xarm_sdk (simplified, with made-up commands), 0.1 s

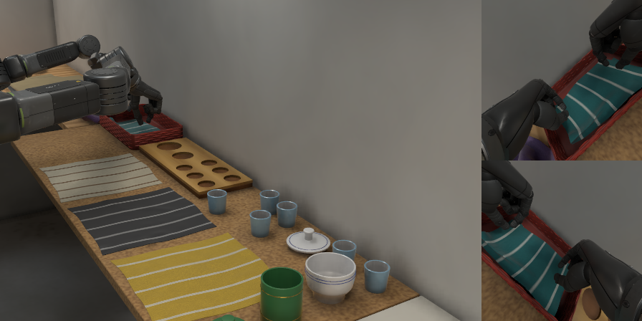R 699 49 65, 1 10 -100, 100 -4 0, 4, tips 15 33 124, 16 61 125, 6 44 74, -10 40 66, -21 39 60. L 742 197 64, -5 -9 -99, -86 51 0, 0, tips 16 -38 123, 16 -54 124, 6 -43 73, -10 -40 65, -22 -39 59. Base. Camera -380 -1375 602, 68 65 -35, 69 -72 0
right.set_servo_cartesian([698.9, 48.8, 64.8, 179.8, -5.7, 87.5])
right.set_gripper_position(40)
right.move_thumb(14.5, 32.7, 124.0)
right.move_index(15.6, 60.6, 125.3)
right.move_middle(6.3, 43.7, 74.3)
right.move_ring(-9.7, 40.3, 66.2)
right.move_little(-21.4, 39.1, 59.8)
left.set_servo_cartesian([741.5, 197.3, 64.3, -180.0, -5.9, -120.6])
left.set_gripper_position(0)
left.move_thumb(15.6, -38.3, 122.7)
left.move_index(16.5, -54.4, 123.6)
left.move_middle(6.3, -43.3, 72.9)
left.move_ring(-10.3, -40.3, 64.7)
left.move_little(-21.6, -39.1, 58.8)
base.move(0.0, 0.0, 0.0)

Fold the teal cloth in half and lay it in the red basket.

right.set_servo_cartesian([701.0, 49.3, 39.5, 179.6, -5.8, 87.4])
right.set_gripper_position(42)
right.move_thumb(14.5, 32.4, 124.0)
right.move_index(15.5, 61.2, 125.4)
right.move_middle(6.0, 43.6, 74.9)
right.move_ring(-9.8, 40.0, 66.7)
right.move_little(-21.2, 39.1, 60.3)
left.set_servo_cartesian([744.1, 197.8, 38.7, -179.8, -5.8, -120.5])
left.set_gripper_position(42)
left.move_thumb(14.4, -32.0, 124.4)
left.move_index(15.1, -61.3, 125.9)
left.move_middle(6.3, -43.2, 74.6)
left.move_ring(-10.0, -40.3, 66.6)
left.move_little(-20.5, -38.7, 59.4)
